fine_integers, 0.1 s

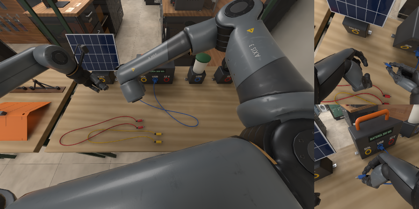R 521 37 81, 39 54 -75, 56 -79 -27, 0, tips 16 36 123, 24 56 125, 6 44 66, -13 41 58. L 510 143 135, -40 -61 -69, -67 -32 67, 11, tips 17 -27 108, 26 -66 109, 6 -44 75, -13 -40 67. Base. Head -14 58. Camera 116 -17 547, 51 -13 -85, -24 -97 0
52078,3657,8084,-24944,-6599,-7656,0,1615,3582,12329,2431,5624,12486,560,4417,6613,-1337,4125,5835,50990,14327,13540,20590,-10870,-969,1083,1733,-2743,10753,2569,-6579,10856,560,-4374,7462,-1310,-4017,6661,0,0,0,-2452,10177

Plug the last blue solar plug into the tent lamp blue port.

52117,3668,8046,-24942,-6588,-7661,0,1884,4387,12120,2339,4862,12144,560,4465,6440,-1334,4210,5718,51010,14316,13533,20593,-10870,-972,1052,1676,-2723,10745,2535,-6596,10863,560,-4375,7473,-1312,-4017,6672,3,0,0,-2454,10174
